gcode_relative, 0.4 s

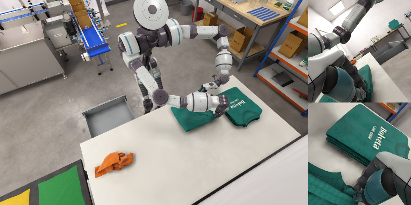R 720 274 858, 0 -31 -95, 1 95 -31, 0, tips 22 49 154, 30 67 156, 8 63 155. L 469 280 853, 0 -57 -82, 0 82 -57, 0, tips 21 -48 154, 31 -65 155, 6 -61 153. Base. Camera 1179 -477 2094, -54 23 -81, 44 89 -5

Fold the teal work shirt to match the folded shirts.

T1 G91 G1 X-0.6 Y1.5 Z0.2 A0.0 B0.0 C0.0 S29.8
T1 M100 (thumb) -2.5 -39.4 9.0
T1 M100 (index) 1.5 29.7 4.5
T1 M100 (middle) -0.8 25.4 3.8
T2 G91 G1 X-1.0 Y3.2 Z0.9 A0.0 B0.0 C0.0 S29.2
T2 M100 (thumb) -3.1 36.8 8.3
T2 M100 (index) 0.3 -30.7 4.9
T2 M100 (middle) -0.5 -21.1 2.5
